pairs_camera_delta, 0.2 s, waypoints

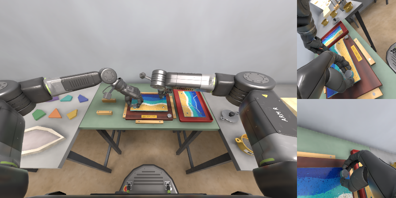R 89 -24 636, 0 66 75, 54 -63 56, 23, tips 14 27 124, 24 65 125, 6 65 126, -10 43 56, -22 42 51. L -81 36 582, -1 66 75, -100 -1 0, 22, tips 19 -27 124, 25 -64 126, 5 -64 125, -10 -43 56, -22 -42 51. Base. Head 0 46. Camera 525, 0 -66 -75

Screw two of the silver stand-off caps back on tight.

R: position x=+0 y=+0 z=-1 rotation rx=+0.0 ry=-13.3 rz=-14.3 grip=+9 thumb thumb_x=+1 thumb_y=-3 thumb_z=+0 index index_x=+0 index_y=+5 index_z=+0 middle middle_x=+0 middle_y=+6 middle_z=-1 ring ring_x=+0 ring_y=-2 ring_z=+6 little little_x=+1 little_y=-2 little_z=+5 | L: position x=+0 y=+0 z=-1 rotation rx=+0.0 ry=-12.9 rz=-15.3 grip=+10 thumb thumb_x=-2 thumb_y=+3 thumb_z=+0 index index_x=+0 index_y=-7 index_z=-1 middle middle_x=+1 middle_y=-6 middle_z=+0 ring ring_x=+0 ring_y=+1 ring_z=+4 little little_x=+1 little_y=+2 little_z=+5 | base forward=+1 left=+0 turn_left=-0.1
